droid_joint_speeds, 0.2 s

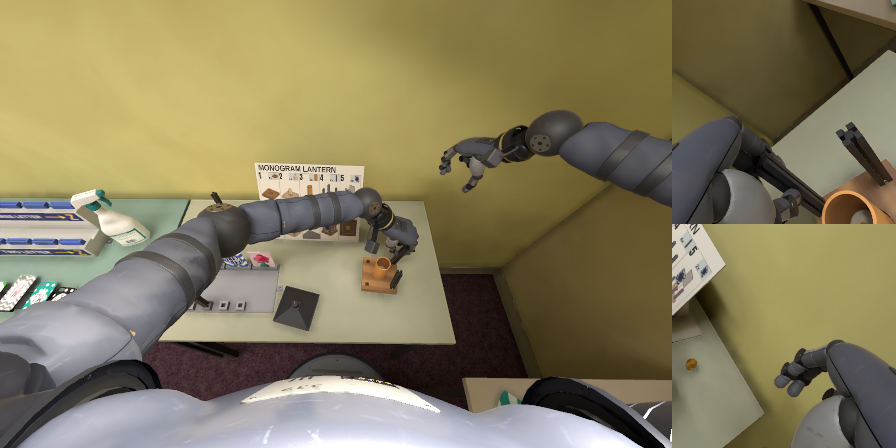R joints 85 63 -97 99 80 -43 9, 573 -281 292, 0 0 -100, 87 50 0, 55, tips 15 12 124, 24 82 126, 7 82 125, -10 40 66, -21 39 59. L joints 57 0 -90 62 88 -43 -44, 461 -165 101, -1 -4 -100, 8 100 -4, 0, tips 17 -41 121, 15 -64 126, 7 -45 62, -10 -43 56, -22 -42 51. Torso joints 787. Base. Camera 118 2 757, 55 2 -83, 4 -100 0

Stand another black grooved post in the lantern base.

[0.00, 0.01, 0.00, 0.01, -0.01, 0.00, 0.01, 0.43, 0.000, 0.000, 0.000, 0.000, 0.000, 0.000, 0.000, 0.000, 0.000, 0.000, 0.000, 0.000, 0.000, 0.000, 0.000, 0.05, 0.04, 0.00, 0.11, -0.03, -0.02, 0.09, 1.00, -0.006, 0.041, 0.013, -0.014, -0.081, 0.026, 0.000, 0.000, 0.000, 0.000, 0.000, 0.000, 0.000, 0.000, 0.000, 0.000, 0.000, 0.000, 0.00]
